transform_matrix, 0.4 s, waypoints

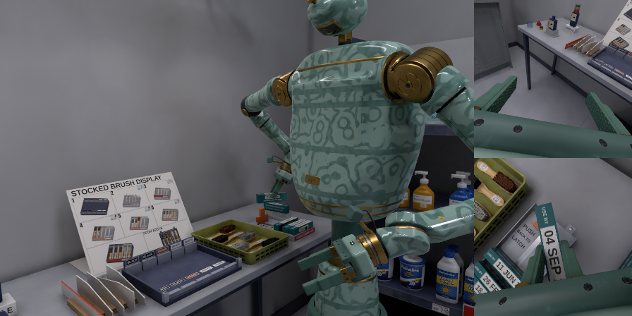R -86 -521 949, 47 -18 -86, -35 -94 0, 25. L 368 238 1004, 76 -50 -41, -58 -81 -8, 110. Base. Camera 817 759 1338, -49 -86 -14, -87 50 -3
right matrix: 0.808 -0.350 0.474 -0.086 -0.299 -0.937 -0.181 -0.521 0.507 0.004 -0.862 0.949; gripper: 0.025
left matrix: 0.291 -0.577 0.763 0.368 -0.292 -0.813 -0.503 0.238 0.911 -0.076 -0.405 1.004; gripper: 0.110
base: 0.000 0.000 0.000

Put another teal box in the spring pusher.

right matrix: 0.854 0.112 0.507 -0.061 0.096 -0.994 0.059 -0.455 0.511 -0.001 -0.860 0.942; gripper: 0.016
